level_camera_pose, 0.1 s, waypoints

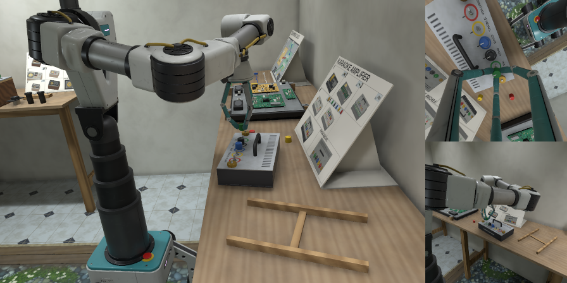R 62 365 986, 1 100 1, -37 0 93, 15, tips 0 -13 198, 13 8 199, -11 7 198. Base. Camera 471, -3 38 92, 100 9 0
R516591497501600501463500593015t500500500i500500500m500500500 B500500500

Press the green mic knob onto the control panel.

R515594495500600500464500593001t500516495i479485490m521488491
